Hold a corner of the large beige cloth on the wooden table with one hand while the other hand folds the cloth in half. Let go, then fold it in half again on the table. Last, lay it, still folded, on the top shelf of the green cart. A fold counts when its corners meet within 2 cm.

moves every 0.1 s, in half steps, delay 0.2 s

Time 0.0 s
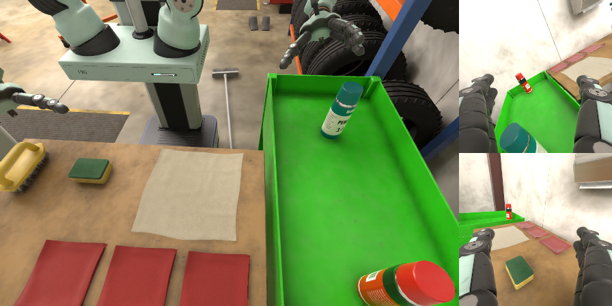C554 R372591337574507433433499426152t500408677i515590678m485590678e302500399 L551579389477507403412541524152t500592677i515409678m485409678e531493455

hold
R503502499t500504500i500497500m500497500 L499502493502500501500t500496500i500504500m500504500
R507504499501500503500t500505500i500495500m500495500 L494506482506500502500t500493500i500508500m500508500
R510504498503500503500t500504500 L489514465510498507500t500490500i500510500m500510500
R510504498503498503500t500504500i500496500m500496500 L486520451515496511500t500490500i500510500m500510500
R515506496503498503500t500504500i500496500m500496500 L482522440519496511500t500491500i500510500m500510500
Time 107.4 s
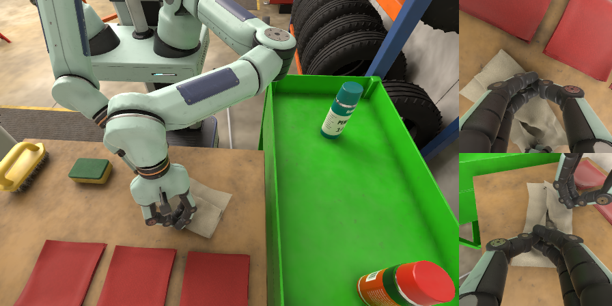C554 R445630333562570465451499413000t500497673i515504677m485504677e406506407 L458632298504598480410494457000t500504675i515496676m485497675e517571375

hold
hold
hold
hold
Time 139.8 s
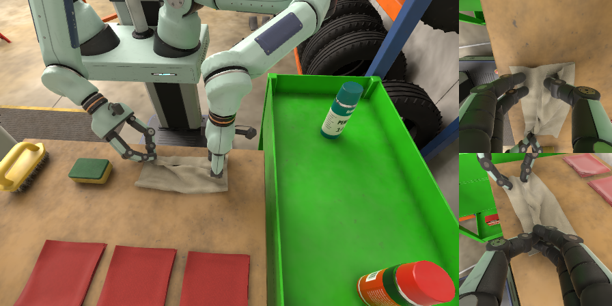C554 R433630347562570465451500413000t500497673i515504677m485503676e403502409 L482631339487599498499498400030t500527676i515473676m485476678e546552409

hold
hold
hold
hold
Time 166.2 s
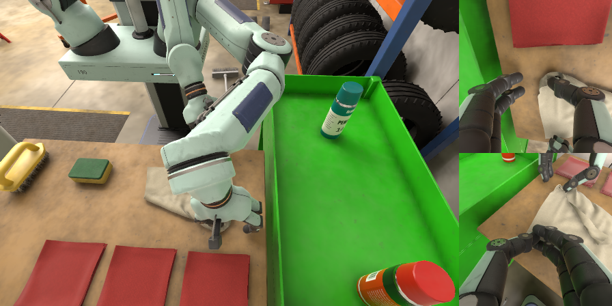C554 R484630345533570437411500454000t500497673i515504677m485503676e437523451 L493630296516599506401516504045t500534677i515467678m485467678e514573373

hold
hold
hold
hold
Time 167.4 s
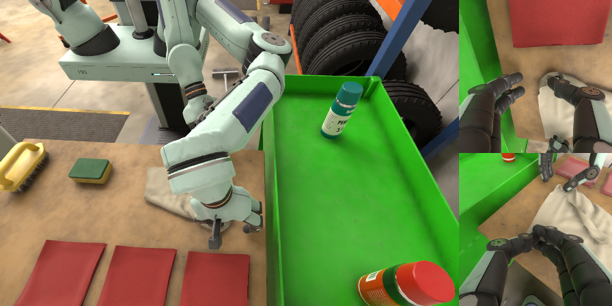C554 R484630345533570437411500454000t500497673i515504677m485503676e437523451 L493630296516599506401516504045t500534677i515467678m485467678e514573373

Lt500501500
hold
hold
L500500496
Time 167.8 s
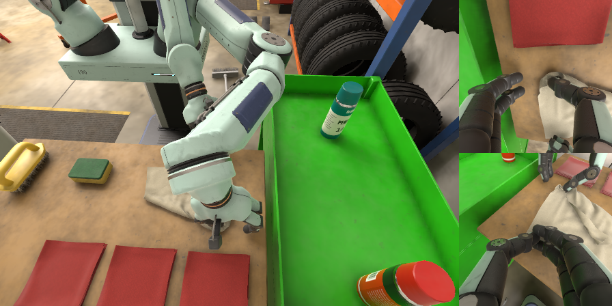C554 R484630345533570437411500454000t500497673i515504677m485503676e437523451 L493630296516599506401516504045t500535676i515467678m485467678e514573373

L499500491
L498500488
L497500486
L498500484
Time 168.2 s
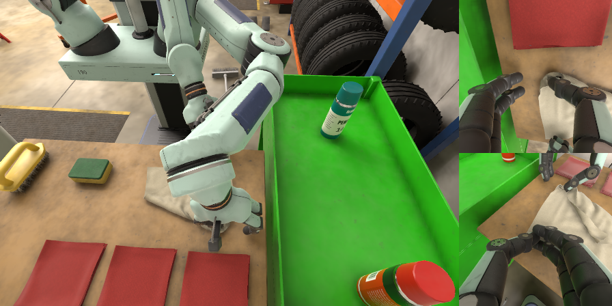C554 R484630345533570437411500454000t500497673i515504677m485503676e437523451 L493630295516598506401516504045t500535676i515467678m485467678e513573373

L499500482t500499500
L501500483
L501500483
L501500483
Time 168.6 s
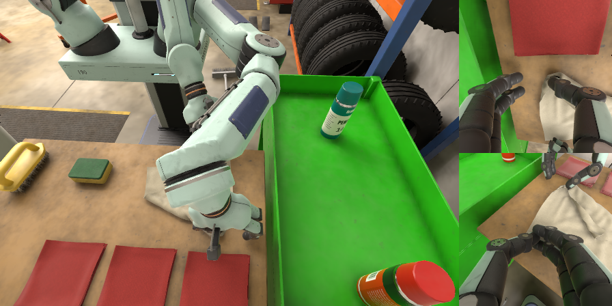C554 R484630345533570437411500454000t500497673i515504677m485503676e437523451 L493630291516598507401516504045t500535676i515467678m485467678e510572371

L500500485
L498500488
hold
hold
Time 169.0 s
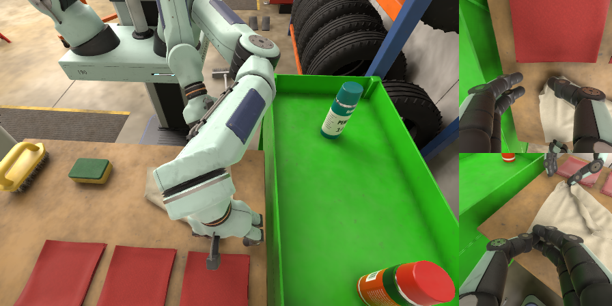C554 R484630345533570437411500454000t500497673i515504677m485503676e437523451 L493630288516598507401516504045t500534676i515467678m485467678e507572368

hold
hold
Lt500500501
hold
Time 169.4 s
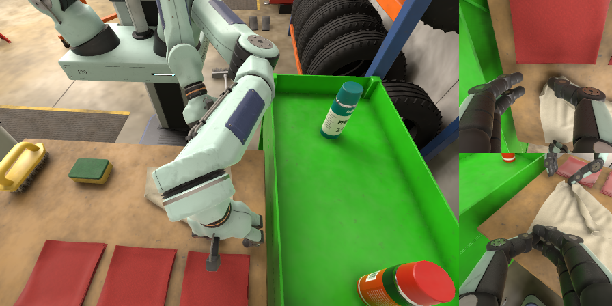C554 R484630345533570437411500454000t500497673i515504677m485503676e437523451 L493630288516598506401516504045t500534676i515467678m485467678e506572368

hold
L501500498
hold
hold
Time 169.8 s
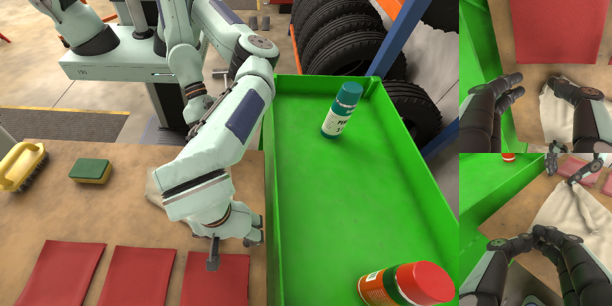C554 R484630345533570437411500454000t500497673i515504677m485503676e437523451 L493630288516598506401516504045t500534677i515467678m485467678e506572368

Lt500500499
hold
hold
hold
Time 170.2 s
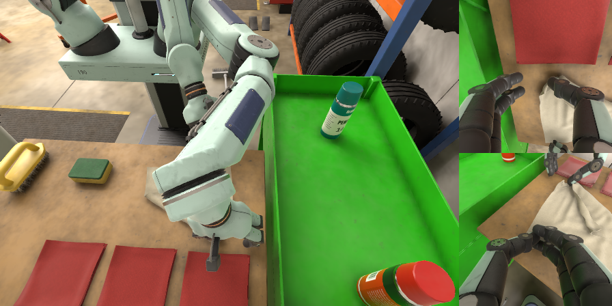C554 R484630345533570437411500454000t500497673i515504677m485503676e437523451 L493629288516598506401516504044t500534677i515467678m485467678e506572368

hold
hold
hold
hold
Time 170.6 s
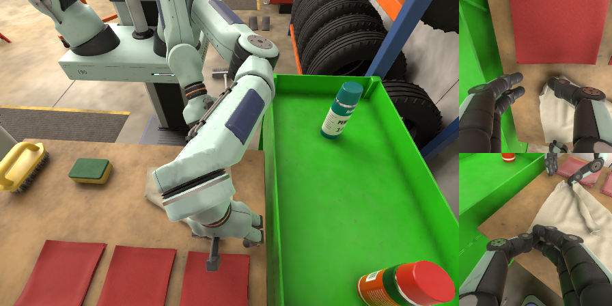C554 R484630345533570437411500454000t500497673i515504677m485503676e437523451 L493630288516598506401516504044t500534676i515467678m485467678e506572368

Lt500501500
hold
hold
hold
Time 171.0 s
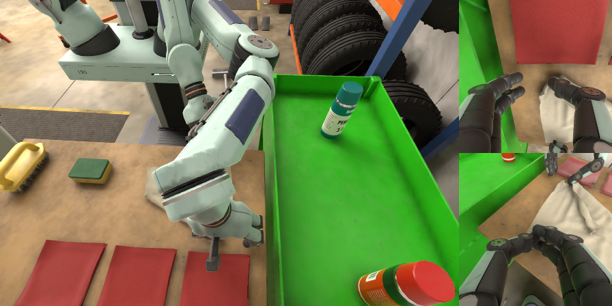C554 R484630345533570437411500454000t500497673i515504677m485503676e437523451 L493630288516598506401516504045t500535676i515467678m485467678e506572368

hold
Lt500500501
hold
hold
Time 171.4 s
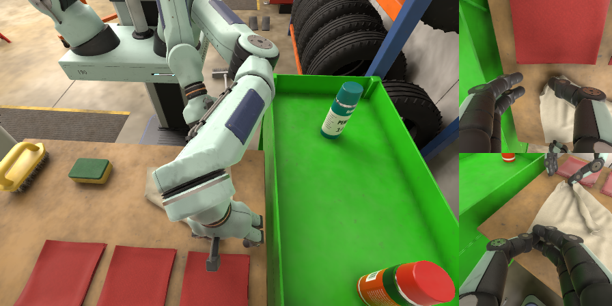C554 R484630345533570437411500454000t500497673i515504677m485503676e437523451 L493630288516598506401516504045t500535676i515467678m485467678e506572368

Lt500499500
hold
hold
hold
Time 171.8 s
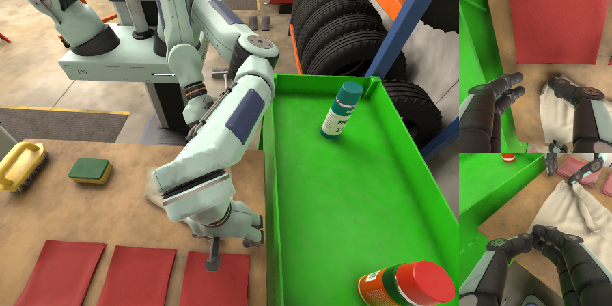C554 R484630345533570437411500454000t500497673i515504677m485503676e437523451 L493629288516598506401516504045t500535677i515467678m485467678e506572368

hold
hold
Lt500500499
hold
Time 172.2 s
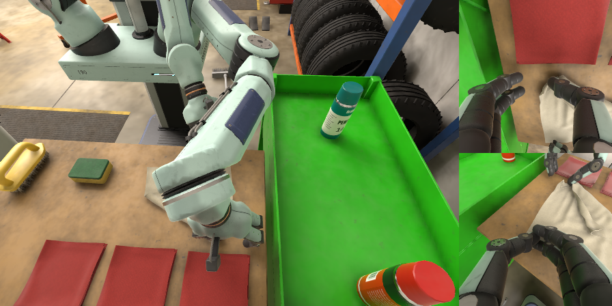C554 R484630345533570437411500454000t500497673i515504677m485503676e437523451 L493629288516598506401516504045t500534677i515467678m485467678e506572368

L502500496
L501500492
L501498487
L502494486
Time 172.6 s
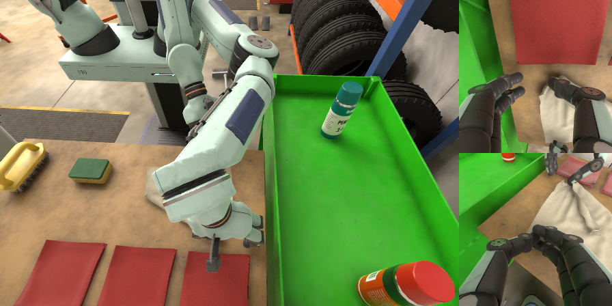C554 R484630345533570437411500454000t500497673i515504677m485503676e437523451 L493629287516598506401516504045t500534676i515467678m485467678e506572368

L504488486
L502482490e489492495
L499472497e496490498
L494466508
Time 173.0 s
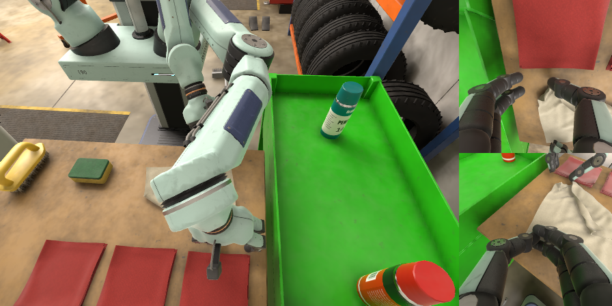C554 R484630345533570437411500454000t500497673i515504677m485503676e437523451 L494628285516598506401516504045t500534676i515467678m485467678e503570366

L489462519
L485466524
L486476522
L492486514
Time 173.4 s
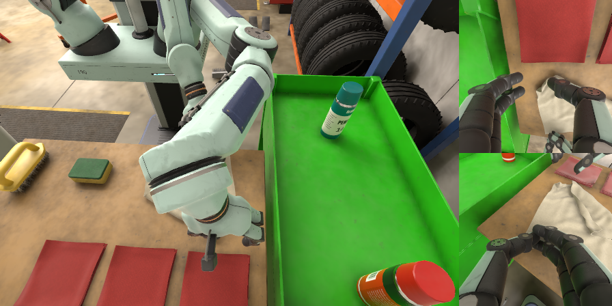C554 R484630345533570437411500454000t500497673i515504677m485503676e437523451 L492620287516598506401516504045t500534676i515467678m485467678e504567367

hold
hold
L500500500
hold
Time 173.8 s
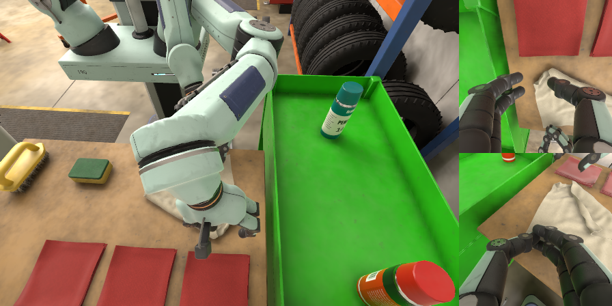C554 R484630345533570437411500454000t500497673i515504677m485503676e437523451 L490618290516598506401516504045t500534676i515467678m485467678e507564368

hold
hold
hold
hold
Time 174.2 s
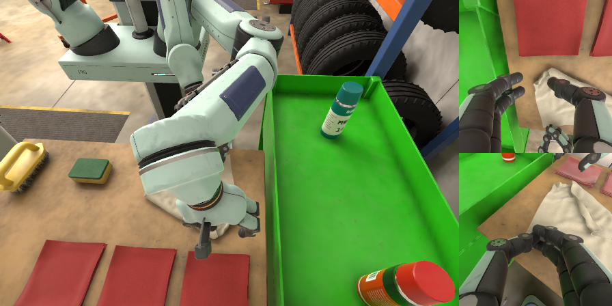C554 R484630345533570437411500454000t500497673i515504677m485503676e437523451 L490618290516598506401516504045t500534676i515467678m485467678e507564368

hold
hold
hold
hold
